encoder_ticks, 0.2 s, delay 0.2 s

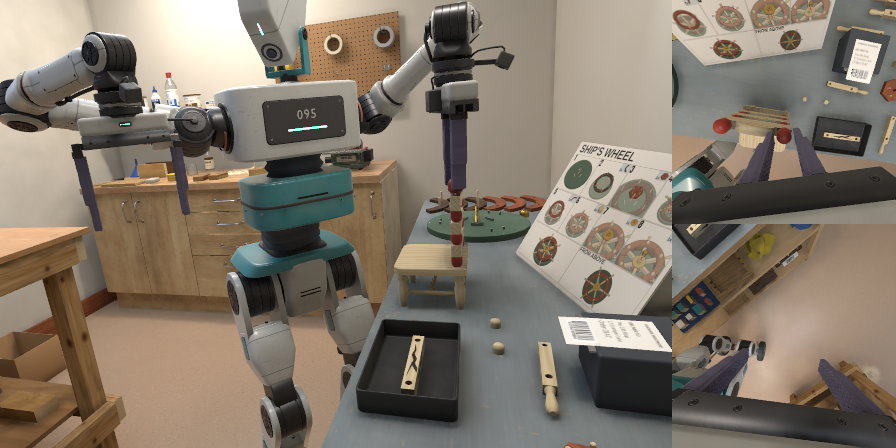R joints 27 106 -6 127 -65 99 -146, 285 -389 246, 0 0 -100, 0 -100 0, 128. L joints 127 19 -122 81 -52 81 110, 503 113 248, 0 0 -100, 88 -48 0, 36. Torso joints 365. Base. Camera 1090 -437 392, -86 44 -25, 48 87 -9
2359,3249,1981,3492,1304,3171,390,128,3495,2267,664,2969,1453,2968,3303,36,365,0,0,2048

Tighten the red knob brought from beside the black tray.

2354,3250,1989,3490,1306,3173,390,128,3553,2230,570,2969,1537,2921,3777,0,364,0,0,2048
